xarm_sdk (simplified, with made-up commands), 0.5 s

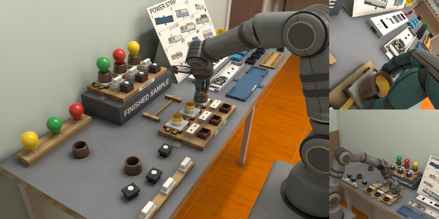R 462 -191 48, 1 1 -100, 14 -99 -1, 41, tips 14 11 105, 20 65 105, 5 64 105. Base. Camera 92 645 578, 44 -71 -54, -85 -52 0
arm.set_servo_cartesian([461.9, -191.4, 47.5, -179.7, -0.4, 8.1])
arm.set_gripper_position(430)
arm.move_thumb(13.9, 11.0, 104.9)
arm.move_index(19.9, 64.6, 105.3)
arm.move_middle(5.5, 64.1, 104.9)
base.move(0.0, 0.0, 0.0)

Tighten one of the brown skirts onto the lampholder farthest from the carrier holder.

arm.set_servo_cartesian([462.0, -189.9, 46.3, -180.0, 0.0, -24.6])
arm.set_gripper_position(271)
arm.move_thumb(15.6, 28.9, 102.4)
arm.move_index(18.9, 56.6, 103.8)
arm.move_middle(5.2, 54.5, 102.3)
base.move(0.2, 0.0, 0.0)
